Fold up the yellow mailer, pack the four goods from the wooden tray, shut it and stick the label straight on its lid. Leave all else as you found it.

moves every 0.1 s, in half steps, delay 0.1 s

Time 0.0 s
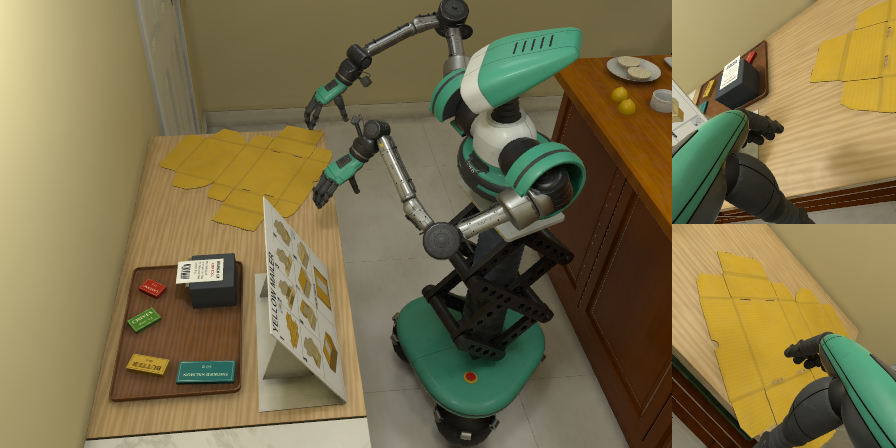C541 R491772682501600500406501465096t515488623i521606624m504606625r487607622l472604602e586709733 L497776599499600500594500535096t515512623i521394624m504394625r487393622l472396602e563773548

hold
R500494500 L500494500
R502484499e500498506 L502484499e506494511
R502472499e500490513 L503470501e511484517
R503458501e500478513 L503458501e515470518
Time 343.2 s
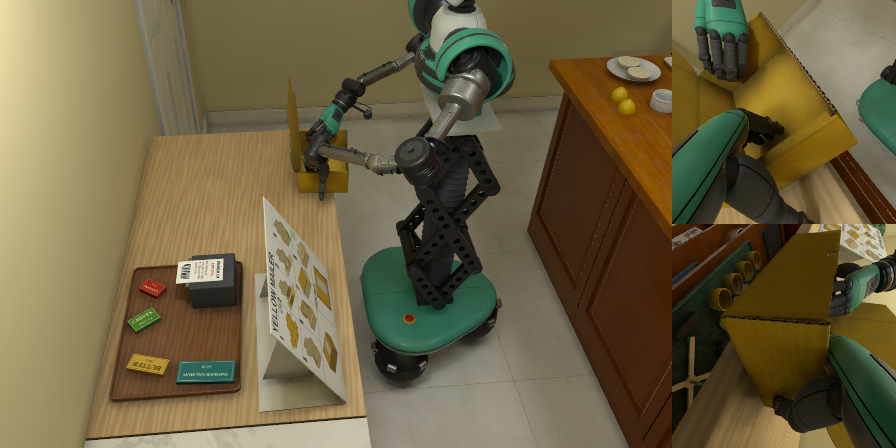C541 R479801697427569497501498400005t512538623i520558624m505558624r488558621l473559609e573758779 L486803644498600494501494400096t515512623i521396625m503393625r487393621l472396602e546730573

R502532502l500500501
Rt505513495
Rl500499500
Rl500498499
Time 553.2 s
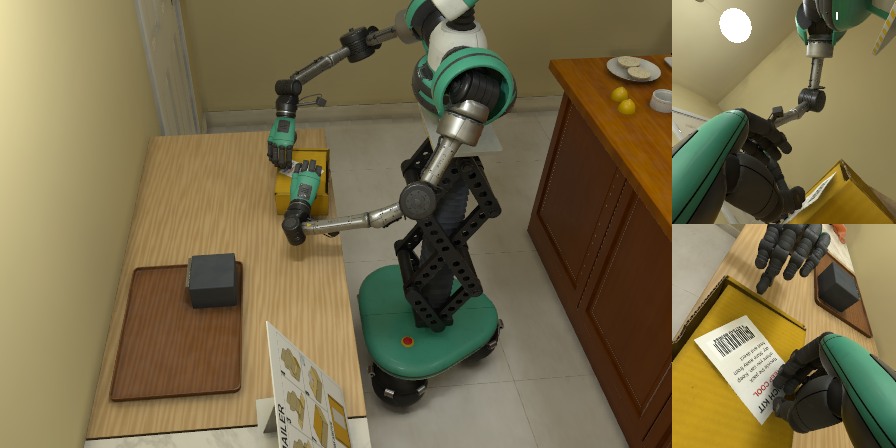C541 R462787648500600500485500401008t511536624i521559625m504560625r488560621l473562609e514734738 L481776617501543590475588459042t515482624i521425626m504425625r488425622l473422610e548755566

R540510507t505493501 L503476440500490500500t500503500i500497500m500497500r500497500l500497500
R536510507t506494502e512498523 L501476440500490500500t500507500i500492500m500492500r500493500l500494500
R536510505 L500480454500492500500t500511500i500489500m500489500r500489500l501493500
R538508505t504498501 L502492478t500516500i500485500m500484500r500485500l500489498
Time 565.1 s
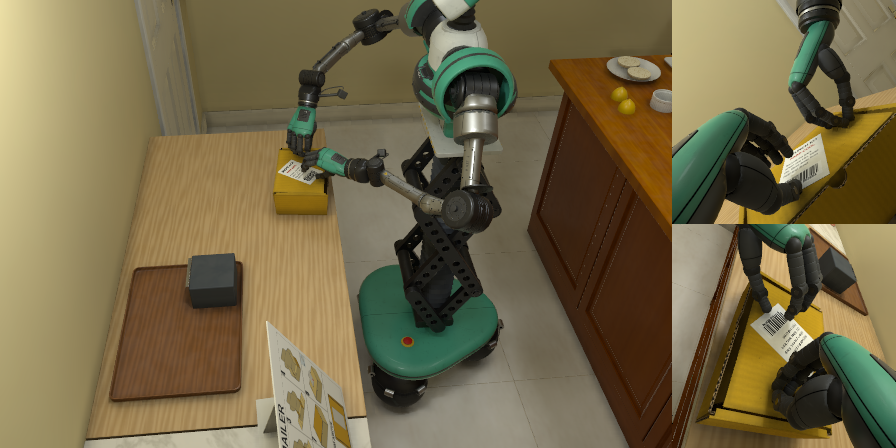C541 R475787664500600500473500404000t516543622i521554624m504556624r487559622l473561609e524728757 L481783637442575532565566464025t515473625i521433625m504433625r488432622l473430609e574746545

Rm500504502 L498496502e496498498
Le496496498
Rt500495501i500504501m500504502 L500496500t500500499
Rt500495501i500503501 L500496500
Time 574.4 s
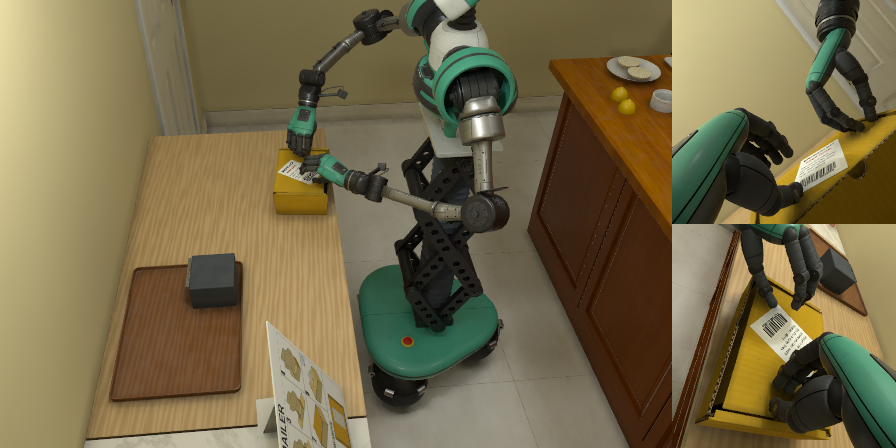C541 R475787664500600500473500404009t514534624i521558625m504558625r487559622l473561609e524728757 L479782632432562540554579469029t515476625i521433625m504433625r488432622l473430609e587753552

L496500504
Lt501499500
Rt502501500m500501500
L496502502t501498500
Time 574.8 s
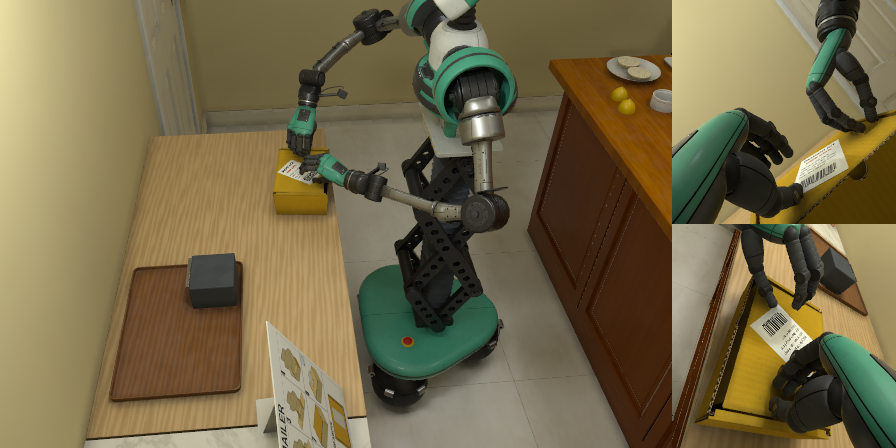C541 R475787664500600500473500404008t515535624i521558625m504557625r487559622l473561609e524728757 L479782632432562539553579469030t515477625i521433625m504433625r488432622l473430609e587753552

Lt501497500
Rm499501501
Lt501496499
hold
L494500503t501496499
Rm500502501 L494498503t501496499
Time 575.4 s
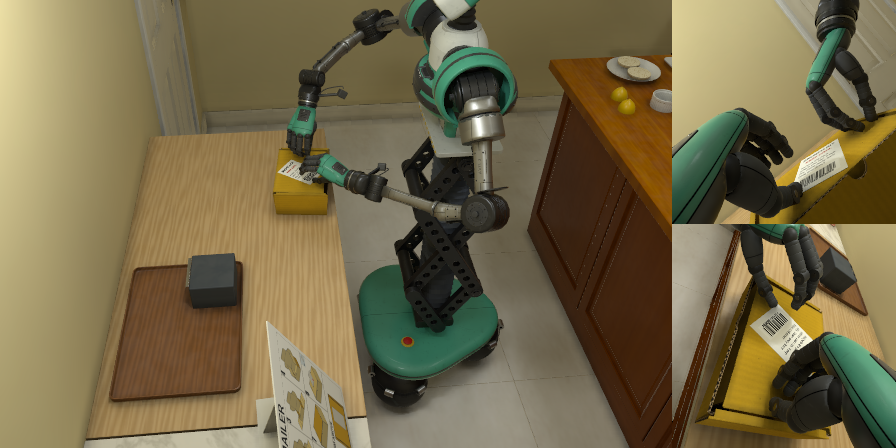C541 R475787664500600500473500404008t515535624i521558625m503557625r487559622l473561609e524728757 L479782632432562539554579469028t515476625i521433625m504433625r488432622l473430609e587753552

Rt502501500 Lt502495499
L494496502
Rm501503501 Lt502494499
hold
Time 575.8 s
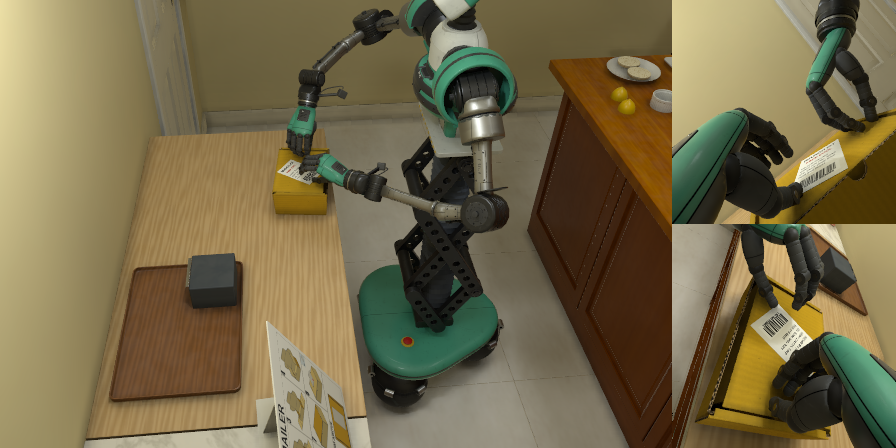C541 R475787664500600500473500404008t515535624i521558625m504557625r487559622l473561609e524728757 L478782632432562539553579469026t516474624i521433625m504433625r488432622l473430609e587753552

L498498502t499500500
Lt499502501
Rm500503501 Lt499503501
Rt501501501
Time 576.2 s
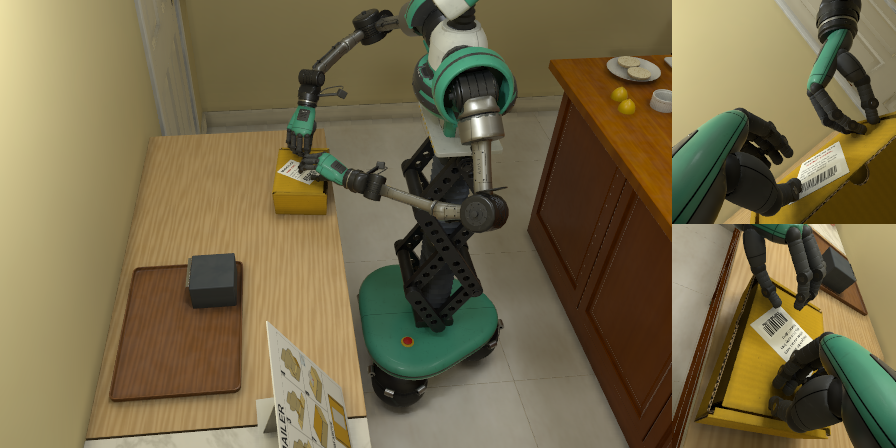C541 R475787664500600500473500404008t516535624i521558625m504558625r487559622l473561609e524728757 L478782632432561540553579469025t515473624i521433625m504433625r488432622l473430609e587754553

hold
R502502500
R502488500m499501501
R496476496500506498500t501497500i500502500m499503501r500502500l500501500
R489474493502518498500m500501500
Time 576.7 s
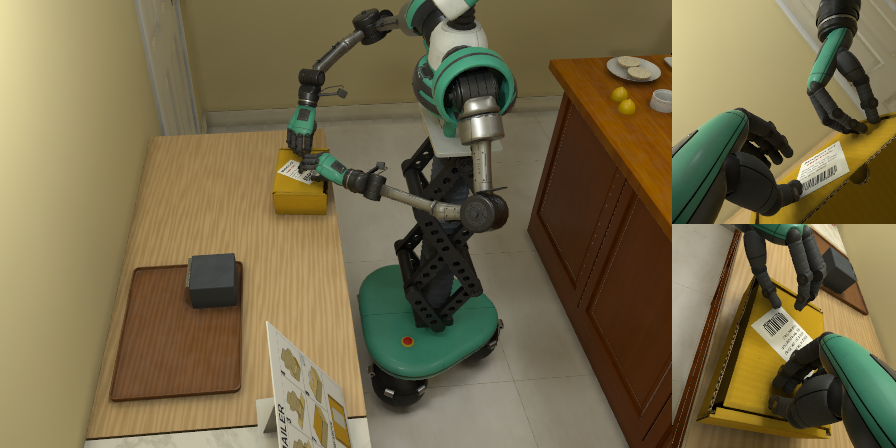C541 R475786664500600501473501404008t516536625i521558625m504561626r487559622l473561609e524728758 L478782632432561539553579469026t515473624i521433625m504433625r488432622l473430609e587754553

R485484489504528494500t499495499i500504500m500502499r500504500l500503500
R481492488504532494500l500503500
R477496486504536494500t499496499i500503500m500502499r500504500l500504500
R477498486505536492500t499497500i500503500m500502500r500503500l500503500
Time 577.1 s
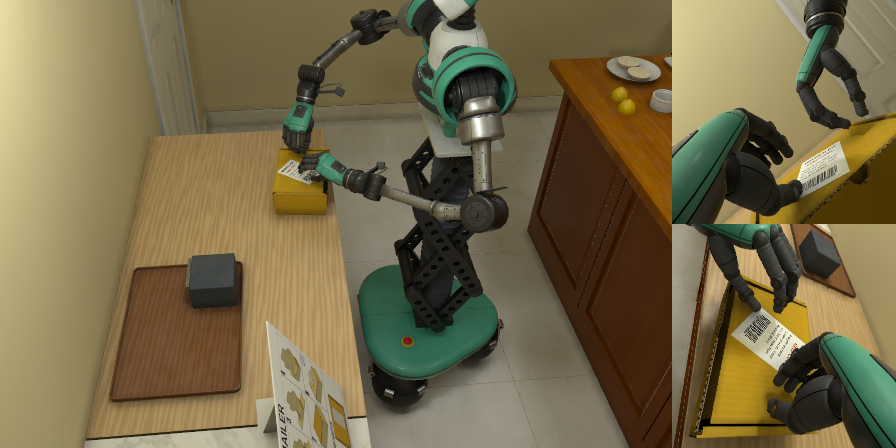C541 R473783662504600503456504410015t516532624i521562625m504563625r487562622l473564609e522728755 L478782632432561539553579469026t515473624i521433625m504433625r488432622l473430609e587754553

R477498486505536492500t500495500i500504500m500504500r500504500l500504500
R477496486506536495500r500503500l500503500e478500474
R479496486506536495500t500495500i500505500m500505500r500504500l500505500
R479498486507536493500r500503500
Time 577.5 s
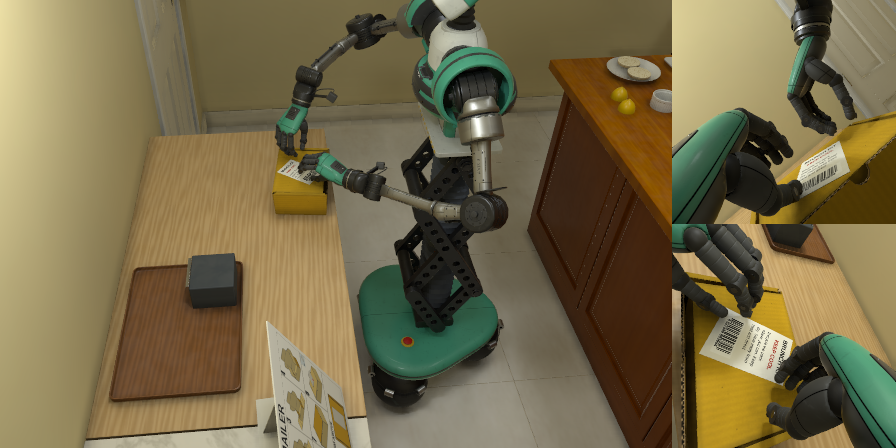C541 R468782659510599505434510425024t515527624i521566625m504566625r487567622l473568609e518729750 L478782632432561539553579469026t515473624i521433625m504433625r488432622l473430609e587754553

R479498486507536493500t500496500i500505500m500504500r500505500l500505500
R479498486506536495500m500503500l500503500 L500500500
R479498488504536494500t500496500i500504500m500504500r500504500l500504500
R479498486505536492500
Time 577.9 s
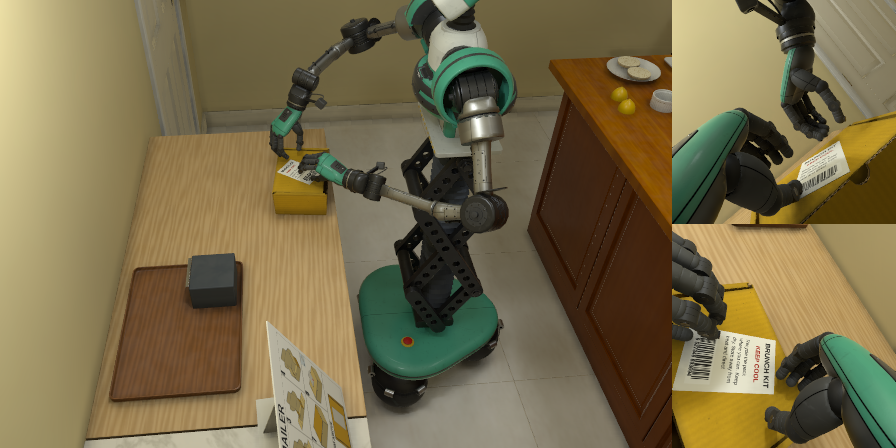C541 R463782657517598506418517446033t515523624i521571625m504571625r487572622l473574610e514730743 L478782632432561539553579469026t515473624i521433625m504433625r488432622l473430609e587754553

R479498486507536493500t500495500i500504500m500504500r500504500l500504500
R477498486506536495500
R479498488506534495500t500495500i500504500m500504500r500504500l500504500
R479498488507534493500r500503500
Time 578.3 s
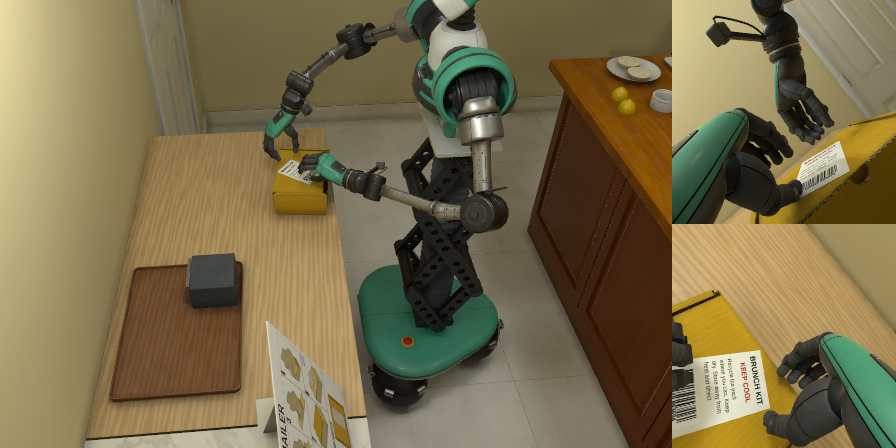C541 R459782654524597504407524471042t515518624i521575625m504575625r487576622l473578610e510730735 L478782632432561539553579469026t515473624i521433625m504433625r488432622l473430609e587754553

R483502489504530494500t500497500i500503500m500503500r500503500l500503500
R487508491502524496500
R492514495502516498500 L504500502
R500520498 L510500505
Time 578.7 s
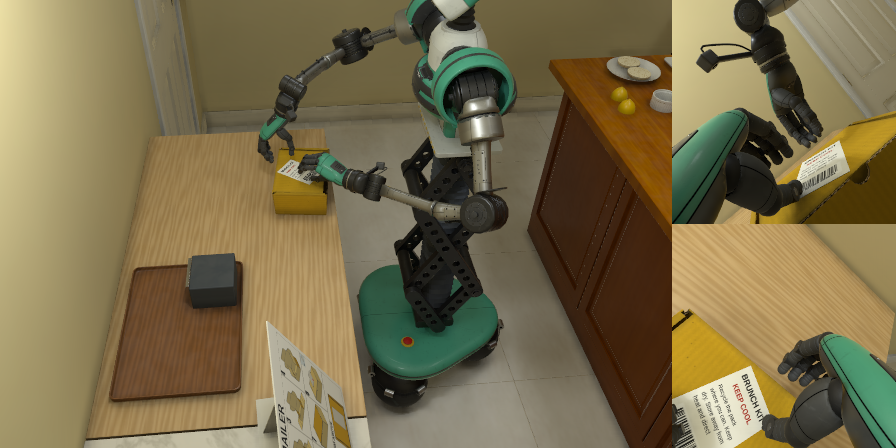C541 R455782651529596502404529492049t515515624i521579625m504579625r487579622l473581610e508731727 L478782632432561539553579469026t515473624i521433625m504433625r488432622l473430609e587754553

R504522500502502500500e500502498 L515500507500502500500
R504520500 L513500507
R504514500500500500500 L510502505
R506512498 L504506502
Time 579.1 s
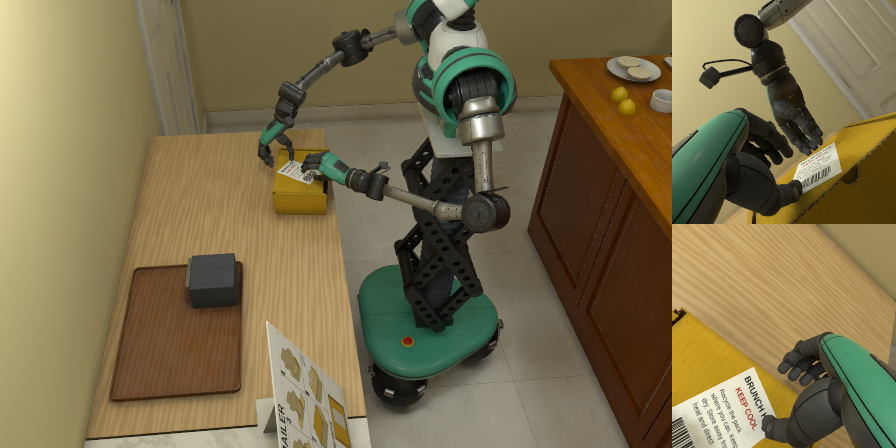C541 R456787651529596502404529496049t515515624i521579625m504579625r487579622l473582610e508732726 L480782633432561540553579469026t515473624i521433625m504433625r488432622l473430609e588754552

R504510500 L500508502
R506510500 L498506500
R504508500 L500504500
L500504500
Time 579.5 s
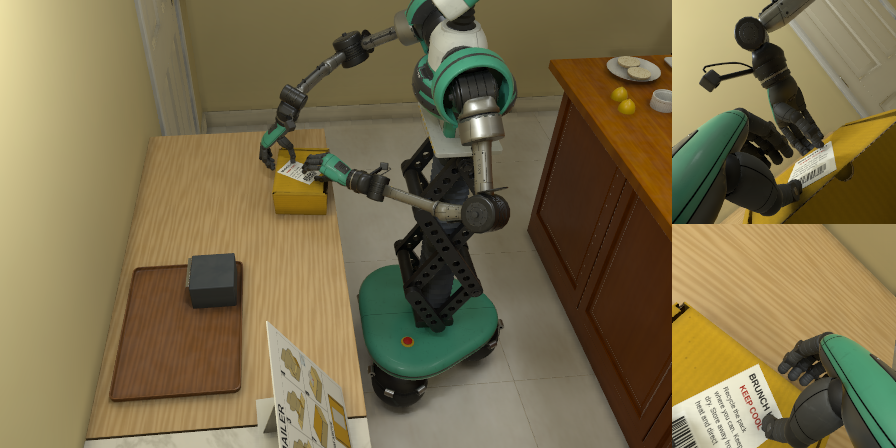C541 R457789651529596502404529496049t515515624i521579625m504579625r487579622l473582610e509733726 L481783634432561540553579469025t515473624i521433625m504433625r488432622l473430609e588754552

hold
Lt499503500
R500500500
hold
R502502500 L498504502t499504501
R504504500 Lt499505501
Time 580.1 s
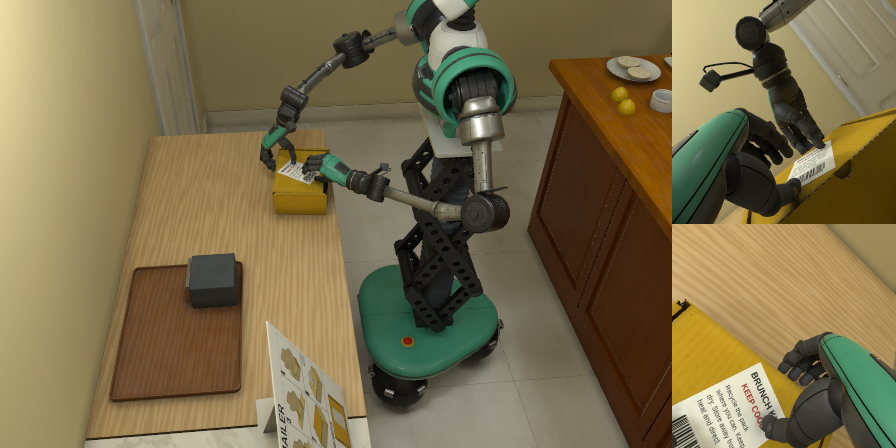C541 R457789651529596502404529496049t515515624i521579625m504579625r487579622l473582610e509733726 L481784634432561540553579469024t515472624i521433625m504433625r488432622l473430609e588753552

R504504500 L496504502
R504504500 L494504503
L494504503t500507501
R502504500 L492504505
